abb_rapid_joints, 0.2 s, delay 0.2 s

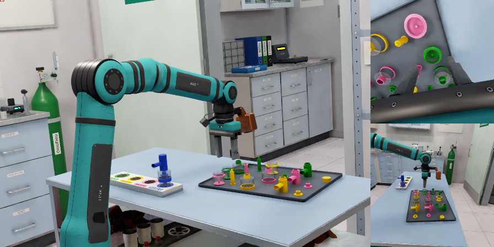R joints 0 8 98 0 74 5, 735 -3 90, 0 0 -100, 9 100 0, 59. Camera -708 -1081 530, 74 65 -17, 65 -76 -8
MoveAbsJ [0.3,8.2,97.5,0.1,73.9,4.6], vmax, fine, tool0;
g_MoveTo 58.7;

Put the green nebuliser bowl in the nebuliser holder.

MoveAbsJ [0.3,8.4,98.1,0.1,73.2,4.6], vmax, fine, tool0;
